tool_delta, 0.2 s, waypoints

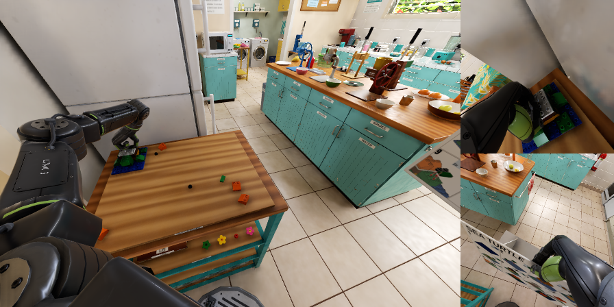R 643 72 134, -35 91 23, 93 32 18, 0, tips 15 41 125, 19 53 126, 4 54 126, -13 52 121, -27 52 109. L -466 460 552, -1 100 2, 97 0 25, 0, tips 18 -40 105, 20 -51 105, 7 -44 69, -9 -40 61, -21 -39 55. Base. Head 24 41. Camera 1361, 0 66 75, 100 0 0

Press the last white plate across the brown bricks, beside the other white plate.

R501499500500500500501t505521492i500485494m500497499r501498499 L498501515499498501500t501493497i501507498m500500497r500500497l501499498 B500500500
